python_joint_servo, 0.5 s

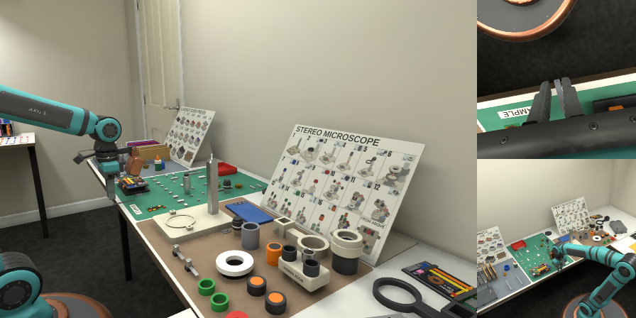R joints 30 -26 137 0 69 12, 329 -156 816, 0 1 -100, 67 74 0, 18. Base. Camera -507 -795 1182, 94 22 -24, 23 -97 0
arm.servo_j([0.530, -0.450, 2.389, 0.004, 1.206, 0.207])
arm.gripper.move(0.018)
base.move(0.000, 0.000, 0.000)

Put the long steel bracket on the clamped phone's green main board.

arm.servo_j([0.531, -0.438, 2.419, 0.005, 1.165, 0.224])
